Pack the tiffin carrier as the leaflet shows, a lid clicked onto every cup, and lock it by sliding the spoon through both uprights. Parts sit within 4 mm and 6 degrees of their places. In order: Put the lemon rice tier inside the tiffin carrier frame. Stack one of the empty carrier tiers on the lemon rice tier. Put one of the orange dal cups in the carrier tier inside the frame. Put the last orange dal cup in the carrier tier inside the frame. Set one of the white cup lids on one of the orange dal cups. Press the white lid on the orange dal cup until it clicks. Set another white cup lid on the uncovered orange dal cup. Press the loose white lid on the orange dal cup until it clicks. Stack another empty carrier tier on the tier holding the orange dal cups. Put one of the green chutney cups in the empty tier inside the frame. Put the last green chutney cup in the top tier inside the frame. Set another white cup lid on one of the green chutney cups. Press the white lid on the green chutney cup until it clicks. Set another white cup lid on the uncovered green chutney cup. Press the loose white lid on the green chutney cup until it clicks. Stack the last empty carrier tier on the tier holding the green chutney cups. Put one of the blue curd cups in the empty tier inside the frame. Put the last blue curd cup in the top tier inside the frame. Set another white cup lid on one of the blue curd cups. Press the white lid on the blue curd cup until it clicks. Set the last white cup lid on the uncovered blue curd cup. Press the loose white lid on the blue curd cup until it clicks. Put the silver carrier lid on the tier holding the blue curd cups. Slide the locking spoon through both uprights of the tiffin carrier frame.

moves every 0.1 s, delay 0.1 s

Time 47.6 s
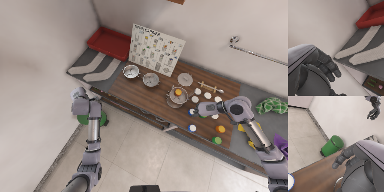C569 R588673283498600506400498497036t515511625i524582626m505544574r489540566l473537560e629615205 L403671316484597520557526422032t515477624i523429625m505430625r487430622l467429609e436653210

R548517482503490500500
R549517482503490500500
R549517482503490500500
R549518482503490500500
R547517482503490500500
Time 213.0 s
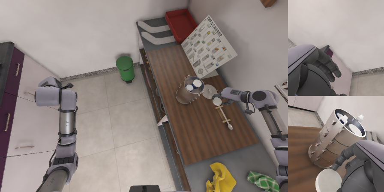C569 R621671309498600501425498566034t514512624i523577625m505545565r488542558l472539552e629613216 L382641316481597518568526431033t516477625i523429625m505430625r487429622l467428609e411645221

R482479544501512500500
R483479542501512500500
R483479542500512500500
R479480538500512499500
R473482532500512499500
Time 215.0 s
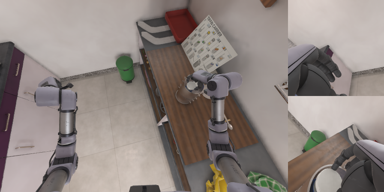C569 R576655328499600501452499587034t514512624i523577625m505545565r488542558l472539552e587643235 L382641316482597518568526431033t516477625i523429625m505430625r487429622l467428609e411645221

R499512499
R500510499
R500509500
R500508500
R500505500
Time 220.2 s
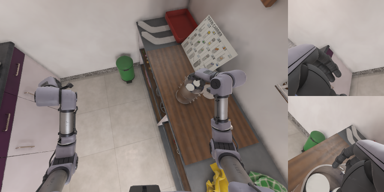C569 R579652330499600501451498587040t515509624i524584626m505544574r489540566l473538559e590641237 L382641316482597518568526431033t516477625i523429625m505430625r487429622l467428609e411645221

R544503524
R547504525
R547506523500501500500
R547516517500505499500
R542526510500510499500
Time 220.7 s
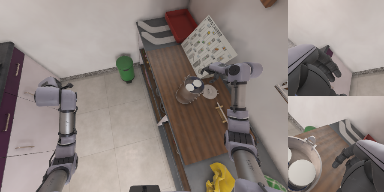C569 R604655342499600501452499588040t515509624i524584626m505544574r489540566l473538559e602630245 L383641316482597518568526431033t516477625i523429625m505430625r487429622l467428609e411645221

R537536502500514499500
R534542498500516499500
R532545495500517499500
R531545494500518499500
R530544495500517499500
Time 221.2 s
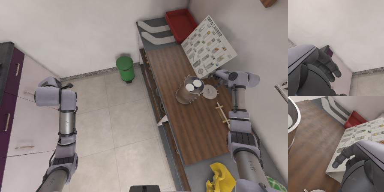C569 R624676342499600500478500598040t515509624i524584626m505544574r489540566l473538559e604629244 L382641316482597518568526431033t516477625i523429625m505430625r487429622l467428609e411645221

R529544495500517499500
R523535496500514499500
R517525497500510499500
R508514499500505499500
R501505499
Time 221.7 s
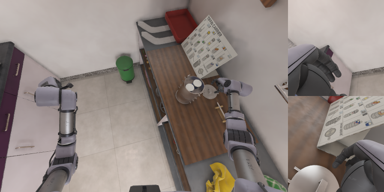C569 R637694340499600499503501600040t515509624i524584626m505544574r489540566l473538559e601630246 L382641316482597518568526431033t516477625i523429625m505430625r487429622l467428609e411645221

hold
hold
R500509500i500498500
R501518500
R500520501t500508500i499491500m500500499r500500499l500500499
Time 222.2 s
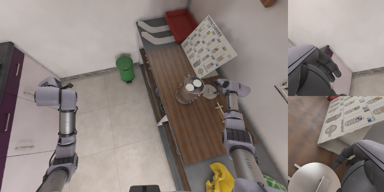C569 R637697340500600499503501600039t515509624i524583626m505544574r489540566l473538559e600630247 L382641316482597518568526431033t516477625i523429625m505430625r487429622l467428609e411645221

R500519501501501500500t499500500i500499500m500500501r500500501l500500501
R500517500t500501500i500499500m500500501
R500515499500500500500i500504500m500500501r500500501l500500501
R500508500
hold
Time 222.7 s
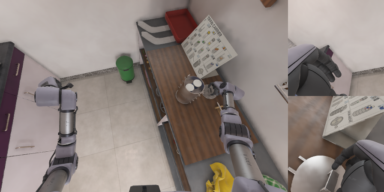C569 R637706340500600500504500600036t515511624i524581626m505544575r489540566l473538560e597628253 L382641316482597518568526431033t516477625i523429625m505430625r487429622l467428609e411645221

hold
Rt500502500i500498500
Rt500505500i500495500
Rt500505500
Rt500504500i500495500
Rt500503500i500495500
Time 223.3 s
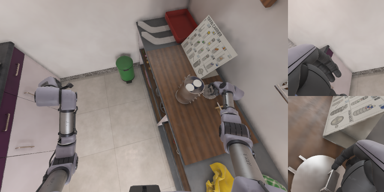C569 R637706340500600500504500600031t515515624i523578626m505544575r489540566l473538560e597627253 L382641316482597518568526431033t516477625i523429625m505430625r487429622l467428609e411645221

Rt500503500i500495500
Rt500504500i500495500
Rt500504500i500495500
Rt500504500i500495500
Rt500506499i499494499m500500499r500500499l500500499
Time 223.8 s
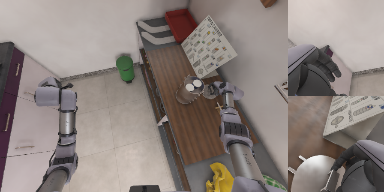C569 R637706340500600500504500600024t515519625i523572626m505544575r489540566l473538560e597627253 L382641316482597518568526431033t516477625i523429625m505430625r487429622l467428609e411645221

Rt501517496i499484495m500500497r500500497l500500497
Rt502527493i498475491
R501498500t503528492i498474490m500500497r500500497
R501487501t504529492i498472490m500500497r500500497l500500498
R501472501m500500497r500500497l500500498
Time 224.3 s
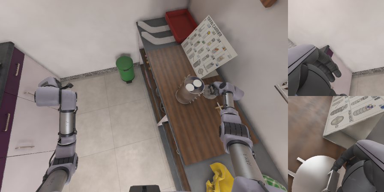C569 R637706340500600500504500600020t512521624i522569625m505544572r489540563l473538557e597628253 L382641316482597518568526431033t516477625i523429625m505430625r487429622l467428609e411645221

R500459500t507529492m500500497r500500497l500500498
R498452499m500500497r500500497l500500498
R497448499500503500500
R495447499500507500500m500500497r500501497l500501498
R492447498500512501500
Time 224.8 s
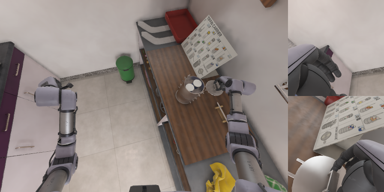C569 R637684340500600500505500600020t513521624i522569626m505544567r489540559l473538554e604630242 L382641316482597518568526431033t516477625i523429625m505430625r487429622l467428609e411645221

R491448498500516501500t507530491m500500497l500501498
R489449498500518501500r500501499l500501498
R487452497499518500500
R483457496499518500500i498472489m500501499r500502499l500501499
R478464496500518501500
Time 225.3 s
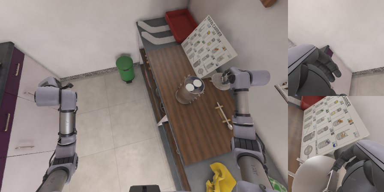C569 R631656338500600500534500594020t513521624i522569626m505544564r488542556l472539551e607630238 L382641316482597518568526431033t516477625i523429625m505430625r487429622l467428609e411645221

R471472495500518501500
R466479494499518500500
R461488493499517500500
R458495492499517500500
R457502492499516500500
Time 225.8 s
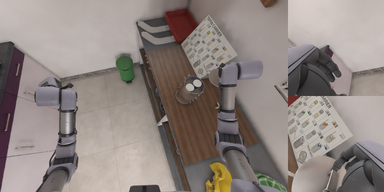C569 R615642335500600501564499577021t513521624i522569626m505545563r488543556l472540551e592636245 L382641316481597518568526431033t516477625i523429625m505430625r487429622l467428609e411645221

R456504492499515500500
R456505492499514500500t508529491
R457506493499514500500
R463505494499512500500
R473504496499509500500
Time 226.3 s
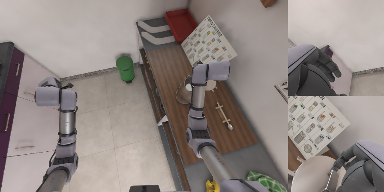C569 R592644330500600501583499555021t515521624i522569626m505545563r488543556l472540551e561642250 L382641316481597518568526431033t516477625i523429625m505430625r487429622l467428609e411645221

R486502498
hold
R499500500500500501500
hold
hold
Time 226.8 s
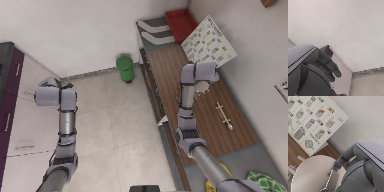C569 R584645329500600500588500548021t516521624i522569626m505545563r488543556l472540551e552642250 L382641316482597518568526431033t516477625i523429625m505430625r487429622l467428609e411645221

R499503503499500499500
R498507506498501498500t504530491
R498507504498501499500
R500505501
R501506500
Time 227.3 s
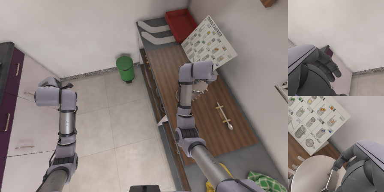C569 R584647330501600498588500547021t515521624i522569626m505545563r488543556l472540551e551641251 L382641316482597518568526431033t516477625i523429625m505430625r487429622l467428609e411645221

R500507500
R500509500
R500511500
R500510500
R500508500
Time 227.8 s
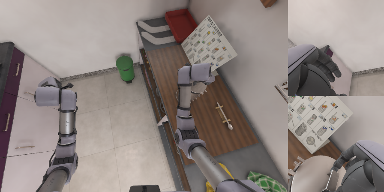C569 R584652330501600498588500547021t515521624i522569626m505545563r488543556l472540551e551643249 L382641316482597518568526431033t516477625i523429625m505430625r487429622l467428609e411645221

R500507501
R501506501
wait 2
R500501500t503523494i498479493
Rt501508499i499493499
Rt500499500i500501500
hold
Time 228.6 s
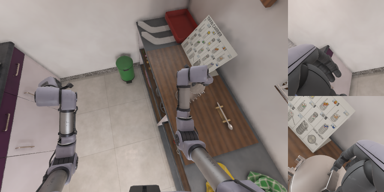C569 R584655330501600498588500547022t515520625i522570626m505545563r488543556l472540551e551643247 L382641316482597518568526431033t516477625i523429625m505430625r487429622l467428609e411645221

Ri500501500
Rt501500500
Rt500498500i500502500
Rt500494500i500507500m500499503r500499503l500499502
Rt500494500i501508500m500499507r500498506l500499504
Rt500497500i501505500m500498507r500497507l500499504
Rm500500506r500498506l500499505
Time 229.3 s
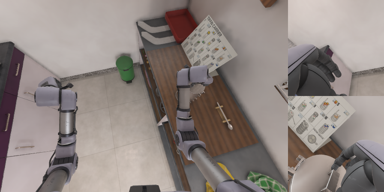C569 R584656330501600498588500547032t515513625i523578626m505543568r488542560l473539554e551643247 L382641316482597518568526431033t516477625i523429625m505430625r487429622l467428609e411645221

Rt500501500m500500505r500499504l500499504
Rr500500503l500499504
hold
R500498500
R500489500
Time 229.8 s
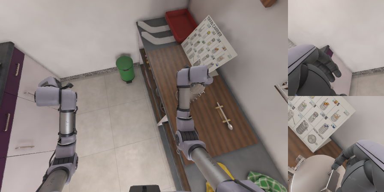C569 R584656330501600498588500547032t515514625i523579626m505543574r489540566l473538559e551643247 L382641316482597518568526431033t516477625i523429625m505430625r487429622l467428609e411645221

R500479500
R500476500
R500479500
R500488500
hold
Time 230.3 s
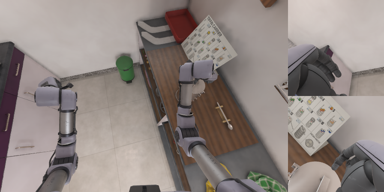C569 R584645330501600498588500547032t515514625i523579626m505543574r489540566l473538559e551641251 L382641316482597518568526431033t516477625i523429625m505430625r487429622l467428609e411645221

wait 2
Ri500501500m500500501
Rt499494501i501508501m500501512
Rt499485501i501516501m500510532
Rt500479499i502523499m500538547
Rt500480497i502516498m500560538
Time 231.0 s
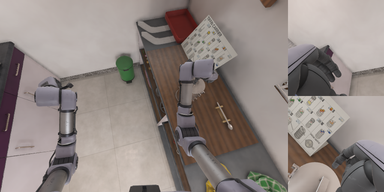C569 R584645330501600498588500547042t515508626i524587627m505544587r489540566l473538559e551641252 L382641316482597518568526431033t516477625i523429625m505430625r487429622l467428609e411645221

Ri501511498m500545520
Rm500527502
Rm500512499
Rm500508499
hold
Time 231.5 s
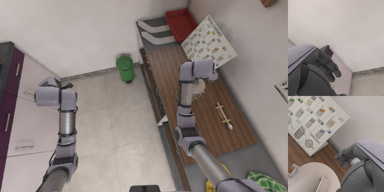C569 R584645330501600498588500547096t515488623i526604625m505602625r489540566l473538559e551641252 L382641316482597518568526431033t516477625i523429625m505430625r487429622l467428609e411645221

hold
hold
R510501492501501499500t501508501i500498500m500497500
R520503483501502497500t501511501i499495500m500494500
R529505474501502496500t500514501i499492500m500491500
R534506470502503496500t500512501i499492499m500490500
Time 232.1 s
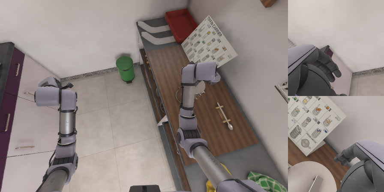C569 R588646327503600499589498546093t515494624i525601626m505603625r489540566l473538559e554643249 L382641316482597518568526431033t516477625i523429625m505430625r487429622l467428609e411645221

R537507468502503496500t500512500i499491499m500489500
R537509468502503496500t500511500i499491500m500489500
R536512469502503496500t500511500i499490500m500489500
R536515469502503496500t500511500i499489500m500489500
R535517470502503495500t500503500i499489500m500489500
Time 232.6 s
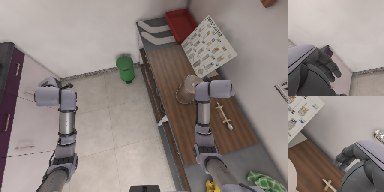C569 R608651310511599502591489541059t515512624i524586625m505587625r489540566l473538559e576649229 L382641316482597518568526431033t516477625i523429625m505430625r487429622l467428609e410645221

R534519470502503495500t500502500i500495500m500494500
R533522471502503496500t500502500i500495500m500495500
R533524472502503496500m500496500
R532527472502503495500t500499500i500499500m500499500
R531529473502503495500t500507499i500496499m500496499r500500499l500500499
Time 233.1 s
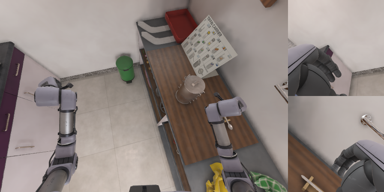C569 R627662293519598505591480535042t515518624i523575625m505576625r489540566l473538559e601642203 L382641316482597518568526431033t516477625i523429625m505430625r487429622l467428609e410645221

R530531474502503496500t499500500i500499500m500499500r500500501l500500501
R529532476502503496500t500504500i500498500m500498500r500500501l500500499
R527533476502503496500t500498501i500501501m500501501r500500501l500500501
R526533476502503496500
R527534476502503495500t500499500i500501500
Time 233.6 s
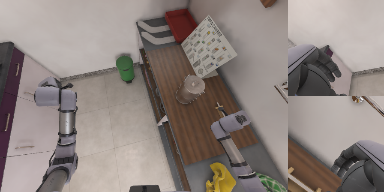C569 R644679279528596507591471529037t515521624i523573625m505573625r489540566l473538559e612631187 L382641316482597518568526431033t516477625i523429625m505430625r487429622l467428609e411645221

R526532478502503496500
R521527482502502497500
R515519487501501497500
R507510493
hold
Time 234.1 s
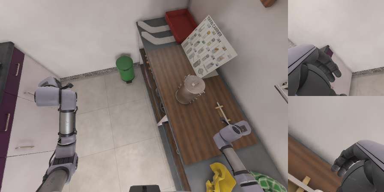C569 R656694269535593509590464524039t515520624i523574625m505574626r489540566l473538560e610630181 L382641316482597518568526431033t516477625i523429625m505430625r487429622l467428609e411645221

hold
hold
hold
R500508501501501500500
R499516500
R498519499500501501500
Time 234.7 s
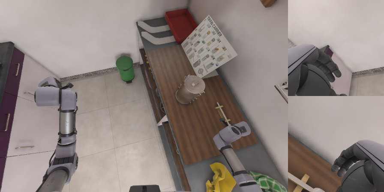C569 R657696268535593509590464524039t515520624i523574625m505574626r489540566l473538560e609632182 L383642316482597518568526431033t516477625i523429625m505430625r487429622l467428609e411645221

R499518500
R501516500
R500513500
R500508500
hold
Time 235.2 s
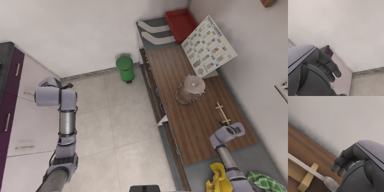C569 R657706268534593509591465523039t515520624i523574625m505574626r489540566l473538560e603637184 L382641316482597518568526431033t516477625i523429625m505430625r487429622l467428609e411645221

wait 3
Rt500503500i500497500m500496500
Rt500505500i500495500m500494500
hold
Rt500504500i500495500m500494500
Rt500503500i500495500m500494500
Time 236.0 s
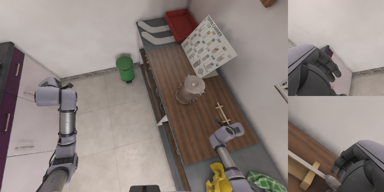C569 R657706268534593509591465523030t515524624i523570625m505569626r489540566l473538560e603637185 L382641316482597518568526431033t516477625i523429625m505430625r487429622l467428609e411645221

Rt500503500i500495500m500494500
Rt500504500i500495500m500494500
Rt500504500i500495500m500494499
Rt500504500i500495500m500494499
Rt500504500i500495500m500494500
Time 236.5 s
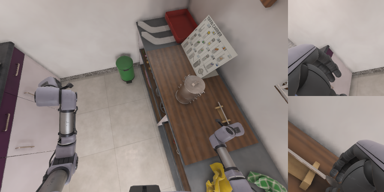C569 R657706268534593509591465523018t515529624i522563625m505560626r489540566l473538560e603637185 L382641316482597518568526431033t516477625i523429625m505430625r487429622l467428609e411645221

Rt500504500i500495500m500495500
Rt500499500i500495500m500495500
Rt500499500i500495500m500500499
Ri499494500
Rt500507499i500498499m500497499l500500499
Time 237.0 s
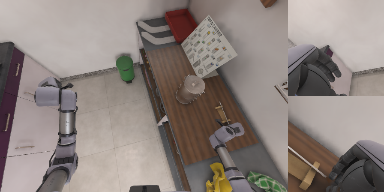C569 R657706268534593509591465523009t515530625i521555626m505554626r489540566l473538560e603637185 L382641316482597518568526431033t516477625i523429625m505430625r487429622l467428609e411645221

Rt502519494i499493496m500490496r500500497l500500498
Rt503529489i499489494m500485493l500500497
Rt503528488i499484493m500487493r500500497
Ri499484493m500487493r500500497l500500498
Rm500486493r500500497l500500498
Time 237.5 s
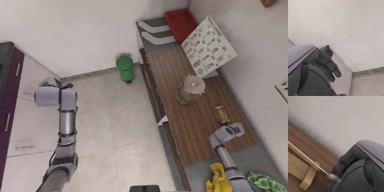C569 R657706268534593509591465523001t515536623i521553625m505551624r489540563l473538557e603637185 L382641316482597518568526431033t516477625i523429625m505430625r487429622l467428609e411645221

R500494500r500500497l500500498
R500483500r500500497l500500498
R499474499500499499500
R496472498501499497500m500487492r500501497l500501498
R489473497502498493500
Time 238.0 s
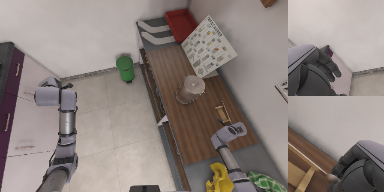C569 R656700268535593509590464523001t515536624i521553625m505551625r489540559l473538555e607634182 L382641316482597518568526431033t516477625i523429625m505430625r487429622l467428609e411645221

R482476497504496489500
R477478496505495485500r500501499l500501498
R476479495506495484500
R476479494506495484500
R476480494506495484500
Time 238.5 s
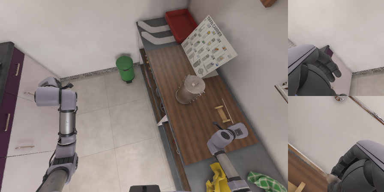C569 R647686267553583519578444526001t515536624i521553625m505551624r488542557l472539552e603633174 L382641316482597518568526431033t516477625i523429625m505430625r487429622l467428609e411645221

R476480495506494484500
R476480495506494484500
R476480495506495484500
R477480495505495485500
R477480495505494484500
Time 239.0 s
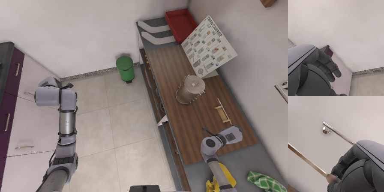C569 R635673264573561533555420525001t515536624i521553625m505551624r488542556l472539551e594635167 L382641316482597518568526431033t516477625i523429625m505430625r487429622l467428609e411645221

R478480495506494484500
R477480495506495484500
R477480495506495484500
R478481495506494485500
R479480495505494484500t504527488m500486491r500501499l500501499
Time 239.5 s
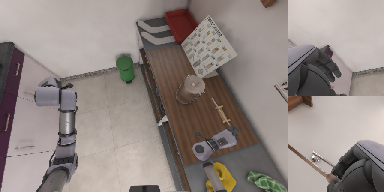C569 R622661262583533545526406520001t515536624i521553625m505551624r488542556l472539551e588635162 L382641316482597518568526431033t516477625i523429625m505430625r487429622l467428609e411645221

R480481496505495485500
R483484497505496487500
R488489498504497491500
hold
R500499500500499499500
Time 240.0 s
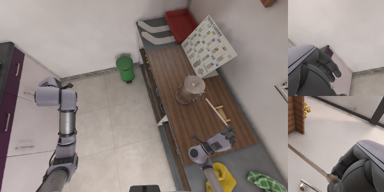C569 R612651260584508554501401513001t515536624i521553625m505550624r488543555l472540551e588634161 L382641316482597518568526431033t516477625i523429625m505430625r487429622l467428609e411645221

hold
R500500500
B499504499
B495514498
B492524497
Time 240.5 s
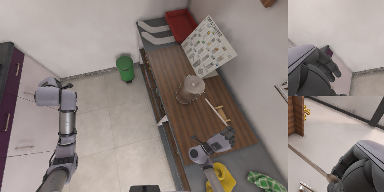C569 R612650260583507555500401513001t515536624i521553625m505550624r488543555l472540551e588634161 L383642316482597518568526431033t516477625i523429625m505430625r487429622l467428609e410645221

B492526497
B495517498
hold
hold
hold
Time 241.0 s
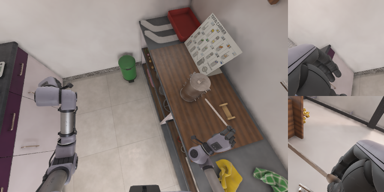C569 R612651260583507555500401513001t515536624i521553625m505550624r488543555l472540551e588634161 L382641316482597518568526431033t516477625i523429625m505430625r487429622l467428609e411645221

hold
hold
hold
hold
hold
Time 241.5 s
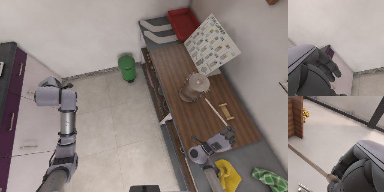C569 R612650260583507555500401513001t515536624i521553625m505550624r488543555l472540551e588634161 L382641316482597518568526431033t516477625i523429625m505430625r487429622l467428609e411645221

R509505506
R519510512
R524512516
R525514517
R521513518499500500500i499486493m500485490
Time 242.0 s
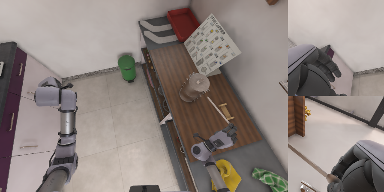C569 R619654264583507555499401513001t515536624i521553625m505550624r488543555l472540551e592635166 L382641316482597518568526431033t516477625i523429625m505430625r487429622l467428609e411645221

R515510519
R504506518
R495502516
R494501510
hold
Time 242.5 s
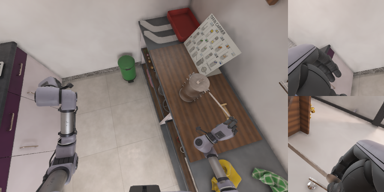C569 R624659274583507555499401513001t515536624i521552625m505550624r488543555l472540551e593639175 L382641316482597518568526431033t516477625i523429625m505430625r487429622l467428609e411645221

hold
hold
R499500502499500500500
R499500504499501499500
R499500504
